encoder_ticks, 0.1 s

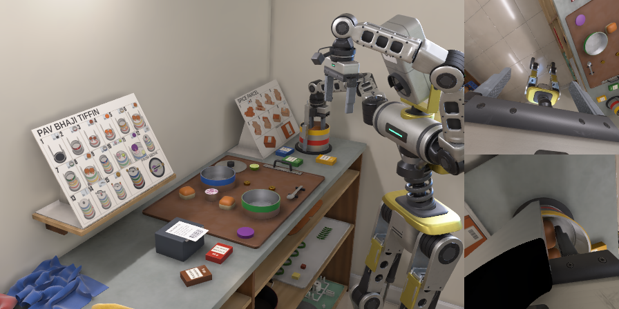R joints 79 117 -104 52 106 -76 80, 4 -762 89, -8 0 -100, -55 83 5, 48. L joints 158 12 -130 67 -25 106 -141, 389 109 508, 0 0 -100, 0 -100 0, 110. Torso joints 477. Base. Camera 1079 1347 928, -27 -88 -38, -96 30 0
2941,3376,860,2640,3249,1183,2953,48,3849,2190,564,2807,1759,3256,438,110,477,0,0,2048

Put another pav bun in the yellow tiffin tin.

2941,3376,860,2640,3249,1183,2953,61,3849,2190,564,2807,1759,3256,438,110,477,0,0,2048
